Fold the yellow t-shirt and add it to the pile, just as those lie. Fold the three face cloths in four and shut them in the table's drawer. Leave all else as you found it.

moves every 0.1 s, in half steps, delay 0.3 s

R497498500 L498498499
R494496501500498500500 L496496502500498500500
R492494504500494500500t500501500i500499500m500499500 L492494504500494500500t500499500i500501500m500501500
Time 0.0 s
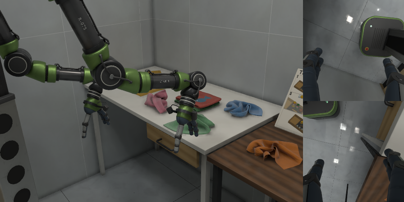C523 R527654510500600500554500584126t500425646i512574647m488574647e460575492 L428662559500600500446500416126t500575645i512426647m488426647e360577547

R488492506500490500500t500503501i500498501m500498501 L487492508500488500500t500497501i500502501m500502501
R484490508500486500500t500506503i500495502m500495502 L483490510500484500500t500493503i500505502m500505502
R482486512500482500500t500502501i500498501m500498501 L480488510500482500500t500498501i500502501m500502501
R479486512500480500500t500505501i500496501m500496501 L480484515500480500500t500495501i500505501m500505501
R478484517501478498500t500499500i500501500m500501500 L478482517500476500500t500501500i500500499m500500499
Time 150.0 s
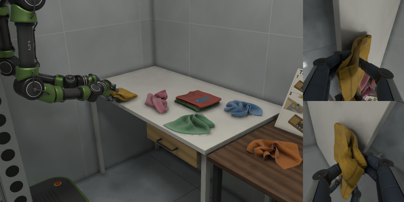C523 R437662664528566569475575439005t500489643i512512645m488510645e362607556 L421662687563566541555425536003t500508642i512488645m488488645e295608654

R498450499t500508497e500450500 L497452500e500450500
R498460499e503452502 L497460500e504450501
R498476499e503466502 L497476500e506466499
L498490499
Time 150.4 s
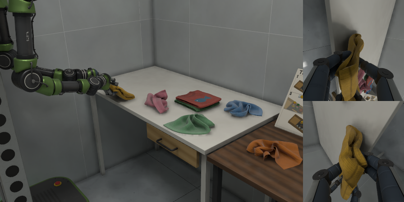C523 R437653664528566569475575439006t500489644i512512646m488511645e362598556 L421653687563566541555425536003t500508642i512488645m488488645e295599654

hold
hold
hold
hold
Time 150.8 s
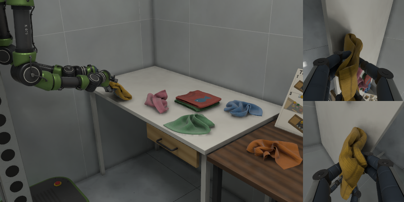C523 R437649664528566569475575439006t500489644i512512646m488511645e363591556 L421649687563566541555425536003t500508642i512488645m488488645e296592654

hold
R500490500499500502500 L497490500498498503500
R503482502495498503500 L500482500493496505500
R506474505493496505500 L500472500491494508500
R509466505489494507500 L500468497488492508500
R511460506488494508500 L499460494486492512500
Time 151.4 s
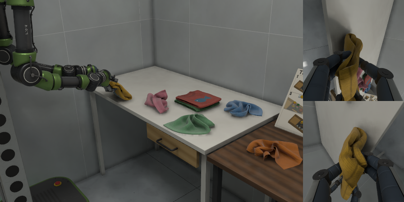C523 R437648664528567569475574438006t500489644i512512646m488511645e363591556 L421648687562567541556426537003t500508642i512488645m488488645e296592654

R513454506484494510500 L499454492484490513500
R513450503483492512500 L500448487482488516500
R513446500480492515500 L499446482478488518500i500515493
R515444497478492515500 L500446477475486521500
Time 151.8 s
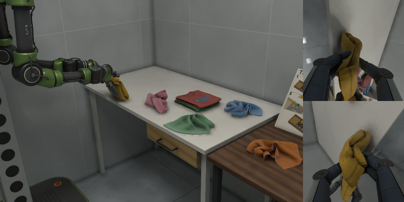C523 R439642665522572565474569433006t500489644i512513646m488511645e363592557 L421642686556574538558433546003t500508642i512488645m488488645e296592654

R515444494476492517500 L501448473474486523500m500516493
R513450493476492517500 L501452470474486523500
R513454490476490517500 L499460466473486522500
R512458489476490517500 L499466463472482516500
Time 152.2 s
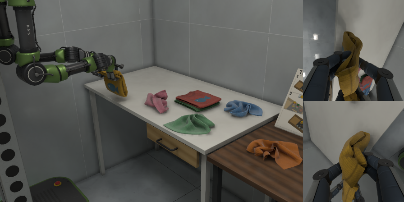C523 R441633666512581557472558423006t500489644i512513646m488511645e366592561 L421633683544584532560447559003t500508642i512488645m488487646e298593654

R510464487476490514500 L500472462471480510500
R510470485477486510500 L498478458472476506500
R508474481479482504500m500494498 L497480452473476504500
R508476473480478499500 L497482446472474503500
